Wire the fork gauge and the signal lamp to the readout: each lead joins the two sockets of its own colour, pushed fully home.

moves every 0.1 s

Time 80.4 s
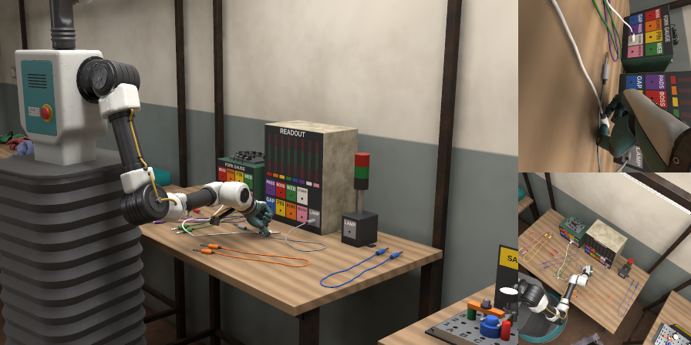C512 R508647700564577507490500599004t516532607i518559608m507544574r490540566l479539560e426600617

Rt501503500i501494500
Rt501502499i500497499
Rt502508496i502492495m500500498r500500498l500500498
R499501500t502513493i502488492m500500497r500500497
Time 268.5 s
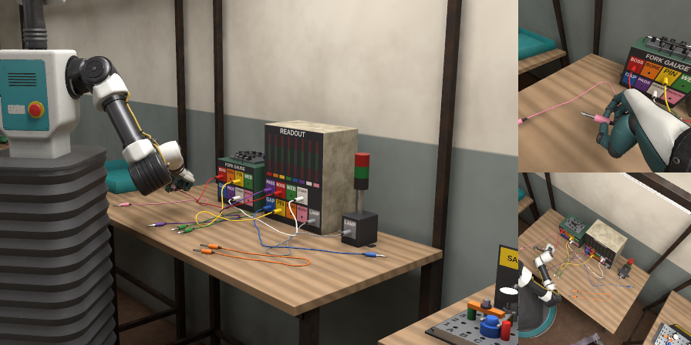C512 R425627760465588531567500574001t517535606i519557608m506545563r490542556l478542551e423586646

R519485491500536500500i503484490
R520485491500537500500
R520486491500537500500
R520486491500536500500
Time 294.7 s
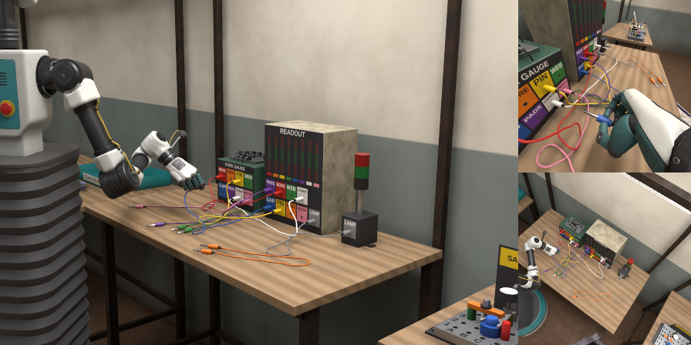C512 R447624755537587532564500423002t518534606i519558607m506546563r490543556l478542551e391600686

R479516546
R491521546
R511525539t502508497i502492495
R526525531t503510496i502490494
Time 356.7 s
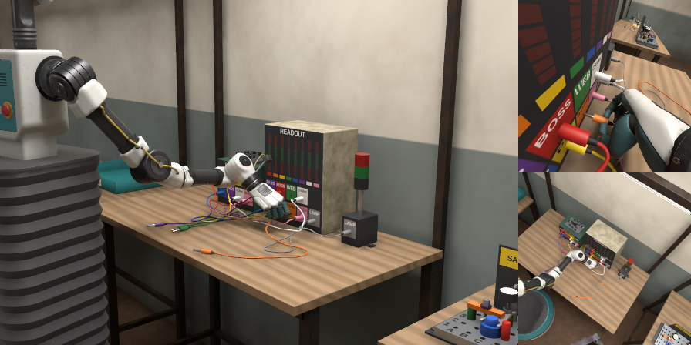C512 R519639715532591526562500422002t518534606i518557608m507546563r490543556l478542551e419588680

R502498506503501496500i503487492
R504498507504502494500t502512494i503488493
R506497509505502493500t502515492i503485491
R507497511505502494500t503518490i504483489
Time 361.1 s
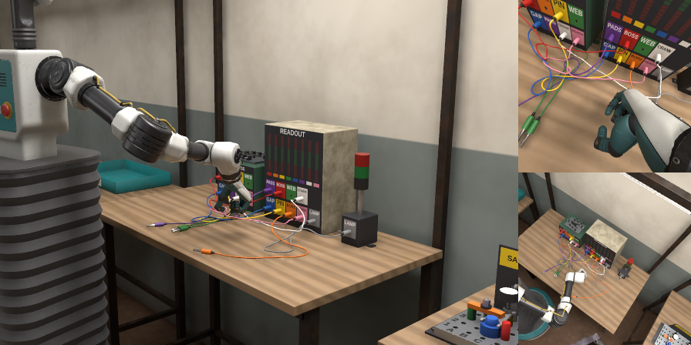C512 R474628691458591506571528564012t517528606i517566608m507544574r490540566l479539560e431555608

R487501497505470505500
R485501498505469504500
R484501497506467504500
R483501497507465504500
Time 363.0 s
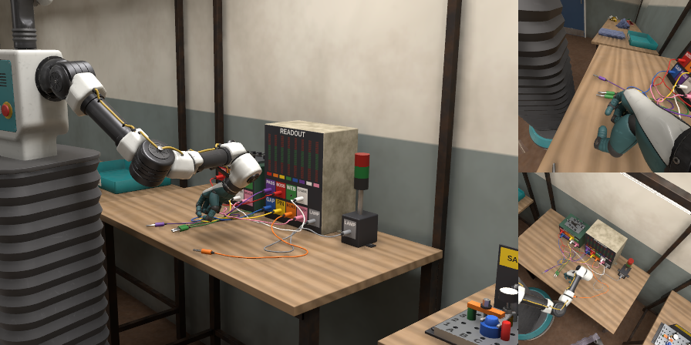C512 R456631685461589478451500587012t517528606i517566608m507544574r490540566l479539560e430574626

R499499501
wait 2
B499500505
B498500518
B496500536
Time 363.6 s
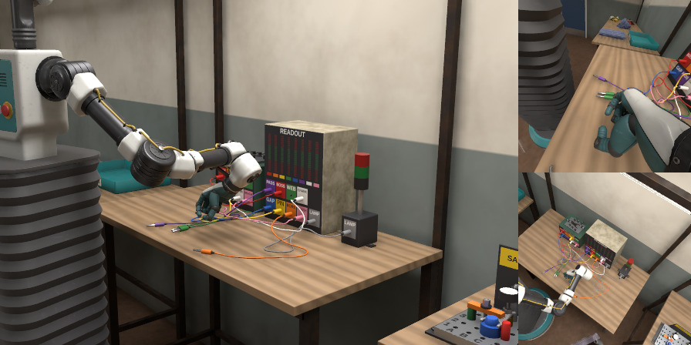C512 R456631686461589477450500586012t517528606i517566608m507544574r490540566l479539560e431574628

B494501551
B493501559
B494500558
B495500550
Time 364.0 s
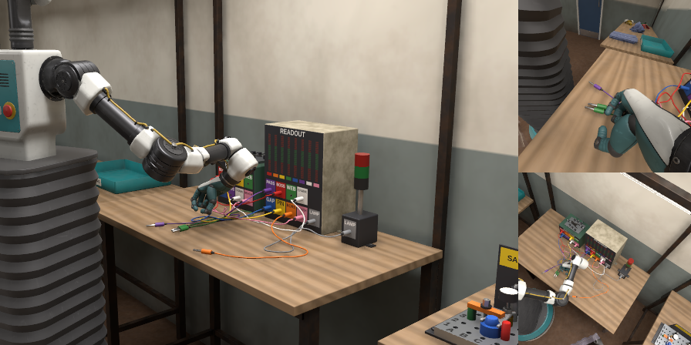C512 R451631705465589471436500576012t517528606i517566608m507544574r490540566l479539560e436574642

B496500535
B498500517
hold
hold
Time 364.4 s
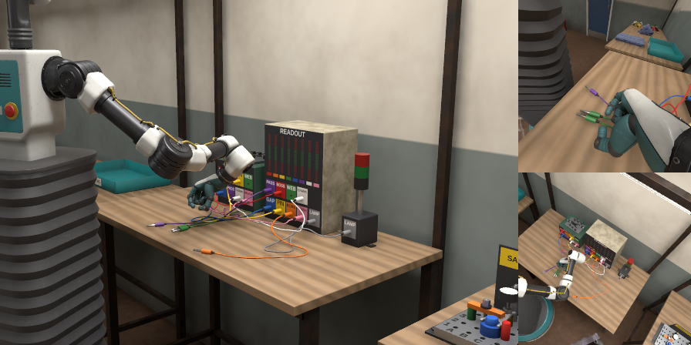C512 R449631712467589468431500572012t517528606i517566608m507544574r490540566l479539560e438574649

R492502495502500497500 B500500500
R485506489505500494500
R478509483508500492500
R474510480509500491500
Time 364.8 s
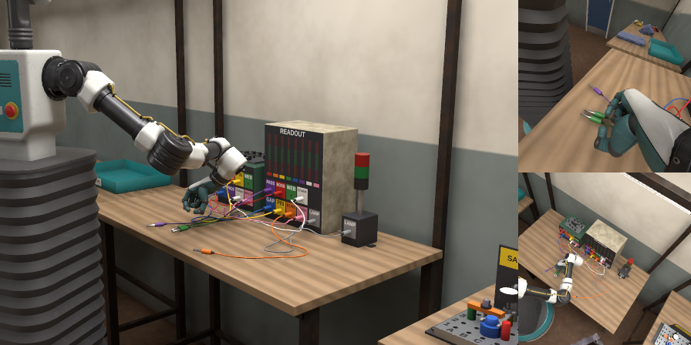C512 R444634708474593474431501572012t517528606i517566608m507544574r490540566l479539560e439568638

R472511480509500491500
R472512481510500491500
R475515483509501492500
R480517487507501493500
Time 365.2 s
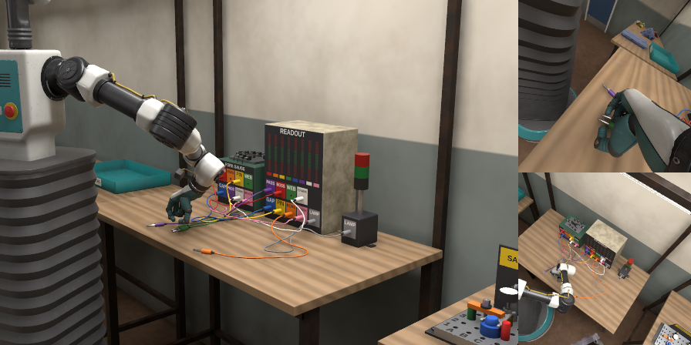C512 R434640700486598486430500572012t517528606i517566608m507544574r490540566l479539560e444549627

R493520496505501496500
R505521504502500498500
R517515503500500500500
R527505497
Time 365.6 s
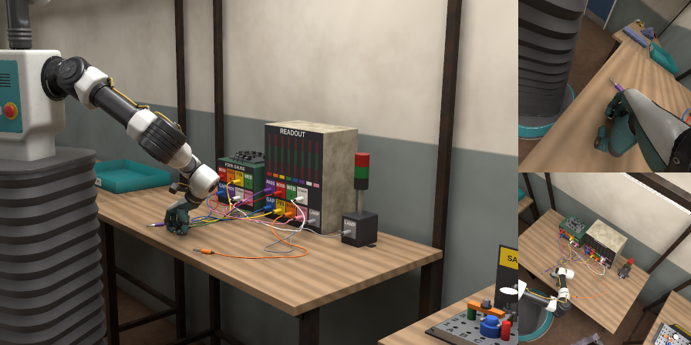C512 R435648699490599491431500572012t517528606i517566608m507544574r490540566l479539560e438560624

R533499492
R533497491
R525488493
R514479497
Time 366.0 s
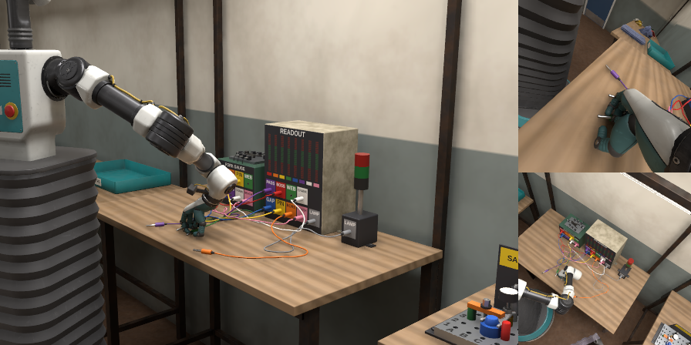C512 R448647696490599491431500572012t517528606i517566608m507544574r490540566l479539560e443553627

R506478504497500502500
R503482510495500505500
R504488516493500507500
R505493519491500509500
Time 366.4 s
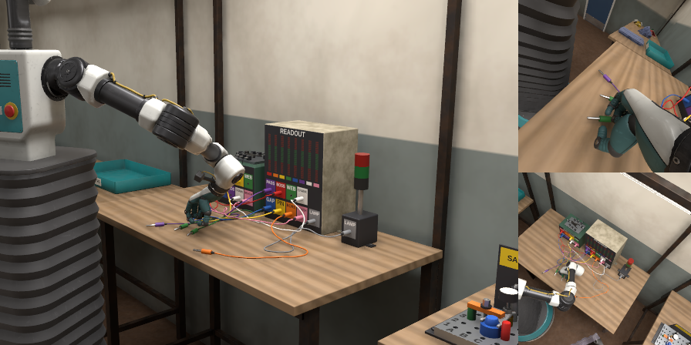C512 R451639699484598485431500572012t517528606i517566608m507544574r490540566l479539560e444554630

R505496522490500511500
R505497522489500511500
R504497518491500509500
R502497513493500506500
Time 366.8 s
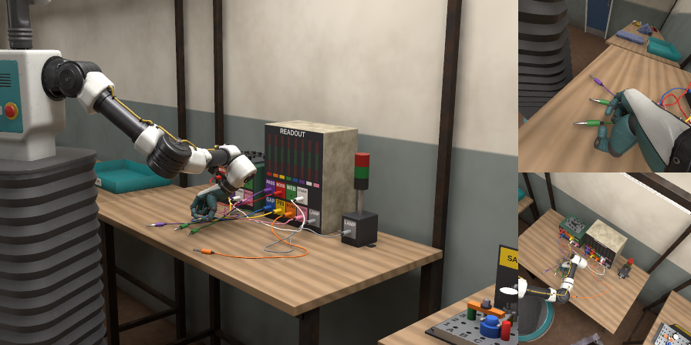C512 R453638707469591472431499573012t517528606i517566608m507544574r490540566l479539560e438574646

R500497506
R499498502
hold
hold
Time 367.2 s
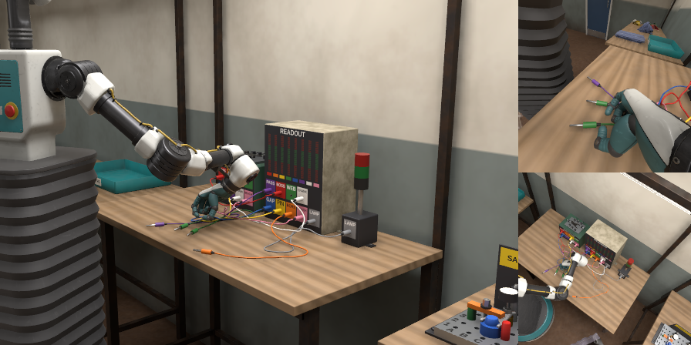C512 R453638708467589469431500572012t517528606i517566608m507544574r490540566l479539560e437576650

R494501494500492500500
R489505488500486500500
R488514487500486500500
R491520490499489500500
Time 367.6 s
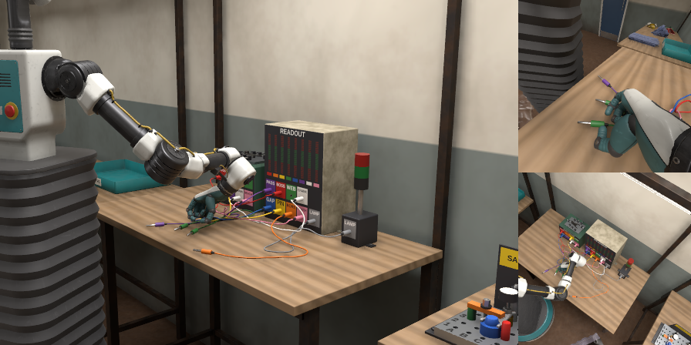C512 R450640705471589465423500563012t517528606i517566608m507544574r490540566l479539560e435579651

R494520494
R497515498500498500500
R499508500
hold
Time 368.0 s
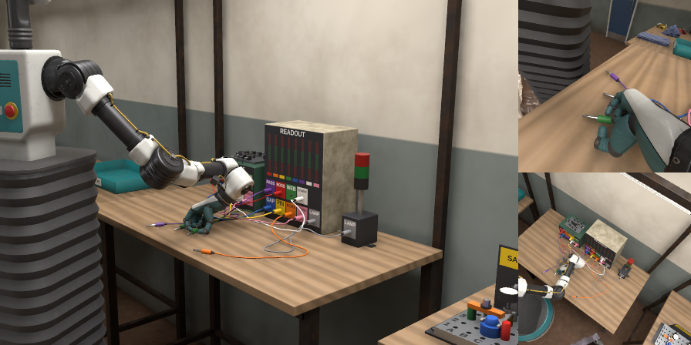C512 R449648703474589463418500557012t518528606i517566608m507544574r490540566l479539560e431583654

hold
hold
Ri500498500m499500500
R500499501t500503500i501495500
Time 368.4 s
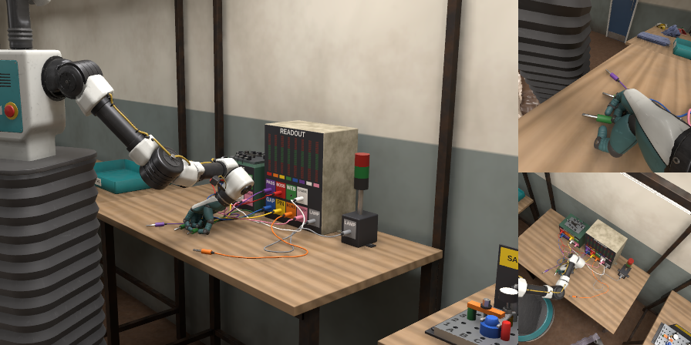C512 R449648703474589463418500557011t518528606i517565608m506544574r490540566l479539560e431583654

hold
Rt500504500i501495500
Ri500495500
Ri499500500
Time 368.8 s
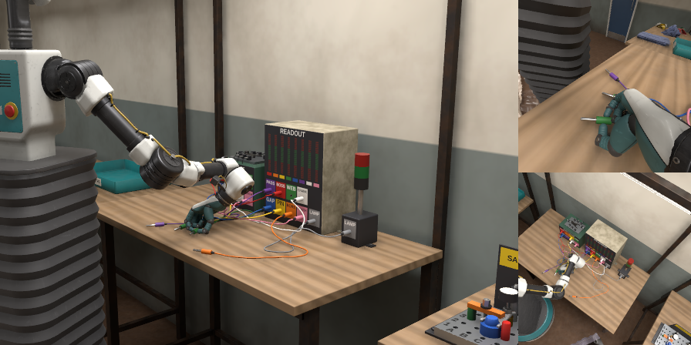C512 R449648703474589463418500557005t518532606i518560608m506543574r490540566l479539560e431583655

Rt500499500i500498499
Rt500504498i501494497m501500498r500501498l500501498
Rt501509496i502490495m501500497r500500497l501500497
Rm500500497l501500497
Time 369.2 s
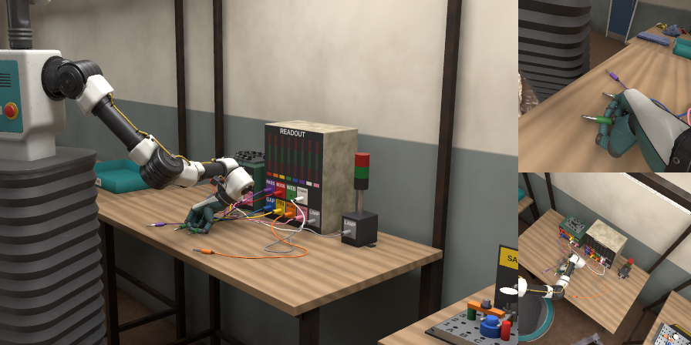C512 R449648703474589463418500557002t518533606i519557606m507543571r491540564l479539557e431583655

Rt500505498i501494498m500500497r500500497l501500497
Ri501496499m500500497r500500497
R499496500i501495499m500500497l500500498
R501486501500502500500t500506497i501494497m500500497r499500497l500500498
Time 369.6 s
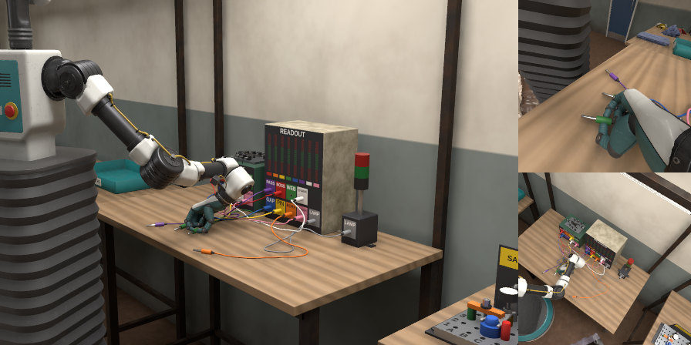C512 R449648703474589463418500558002t518534606i519558608m506543567r491540561l479539555e431583655

R504474502500506500500t500508496i501492496m500500497l500500498
R511467501499517499500m500500497r500501497l500501498
R516465500498527499500i501491496r500501498l500501498
R518470500495532497500m500501498
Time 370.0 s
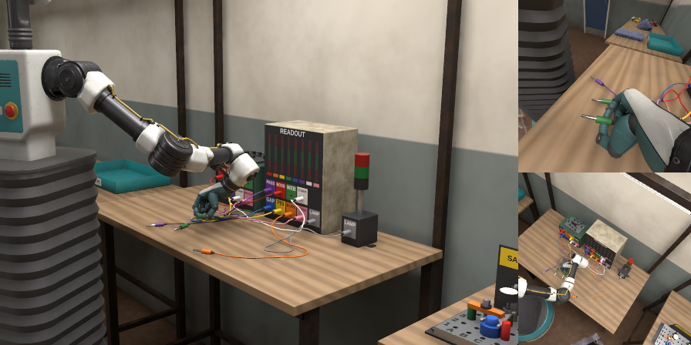C512 R454635704466589469437503578002t518534606i518557607m506544564r490541557l479540552e439572644

R519478501491533494500t501510495i502490495r500501499l500501499
R518486501485531492500t501512494i502489494m500501499
R518491500480529492500t501514493i502487493r500501499l500501499
R518494500478527493500t501510495i502491496m500501499r499501499
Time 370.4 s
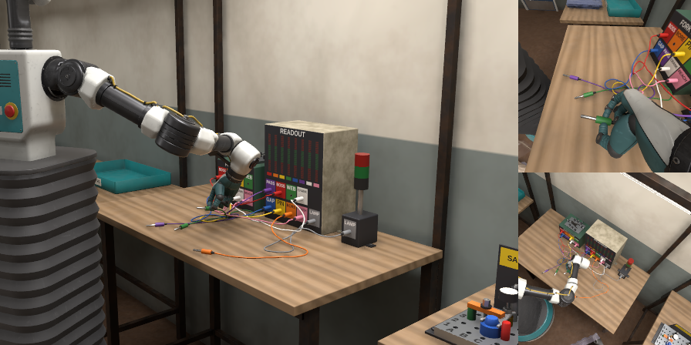C512 R462630703461585465478529593002t517534607i522556608m506545563r490542556l478542551e445557636

R518495499477527494500t501508496i500493497r499501499
R517495499479527495500r500502499
R516495499482527494500t502509495i500492496
R515495499487526492500t501508495i501493496r500501500
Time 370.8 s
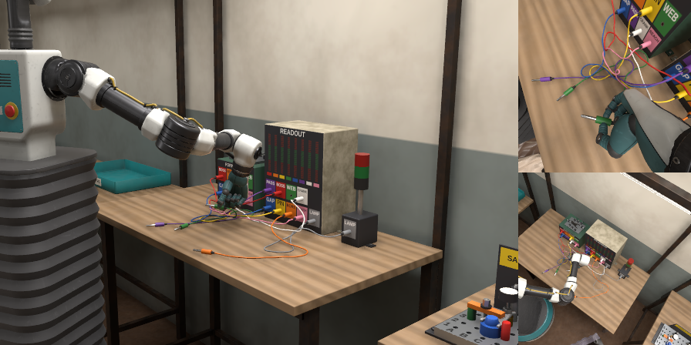C512 R469628703452578459516554583003t518534607i519557608m506546562r490543555l478542551e445559638

R513495499489526491500
R512495498491525490500t501508496
R512496499491523490500
R512496499490523491500
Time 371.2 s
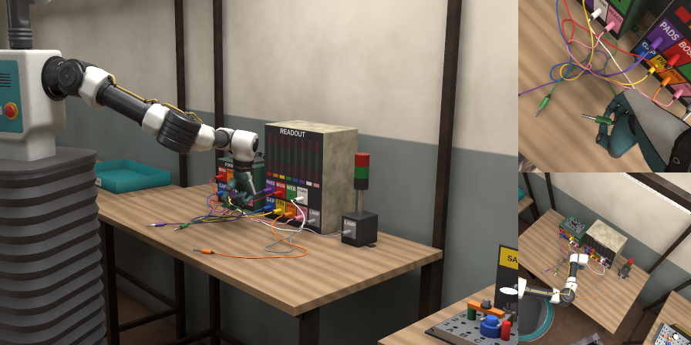C512 R475627702450579465550559563003t518534606i518557608m506546562r490543556l478542551e446555636

R512496500491524492500
R513495499492526491500
R514495499494527491500
R514495498497529489500
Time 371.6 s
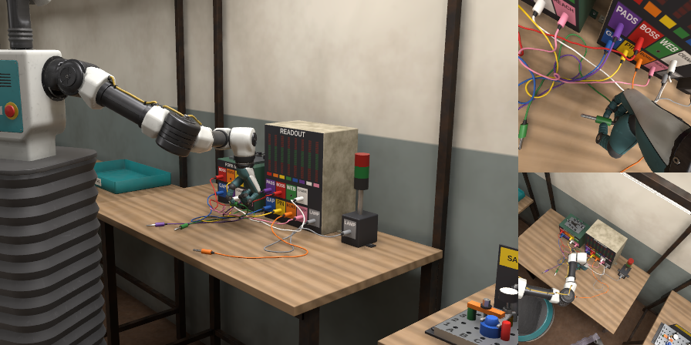C512 R481626702448582477576557533003t518534606i518557608m506546562r490543556l478542551e446557636

R515495498500530486500
R515494498501531484500
R515494499501532483500
R515495500502533483500
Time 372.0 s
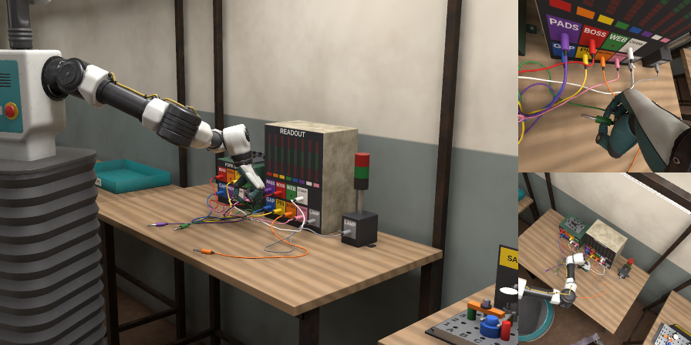C512 R489624702463593498593536494003t518534606i518557608m506546562r490543556l478542551e447551633

R516496500504533483500t501509496i502492496
R516495499507533482500t501508496
R516495499510532481500t501510495i502491495
R516496499513531479500t501509496i501492496
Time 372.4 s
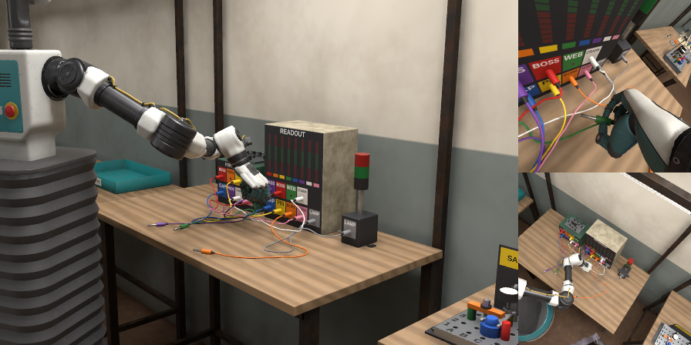C512 R497623703493598520587516454003t518534606i520557608m506546562r490543556l478542551e443558632

R517497500514529478500
R520498503513527477500
R523501508510524478500t501510494i501490494
R525506515506516484500t501512493i501488493
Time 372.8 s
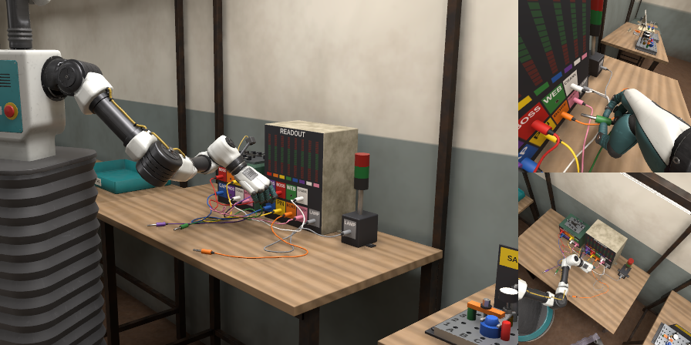C512 R508623705532589532567502426002t519534606i519557608m506546562r490543556l478542551e432577638

R525509521502507492500t501514492i502487492
R521507519t501515492i502486492
R515504514t501517491i503485491
R508500507500500499500t501515492i503486492
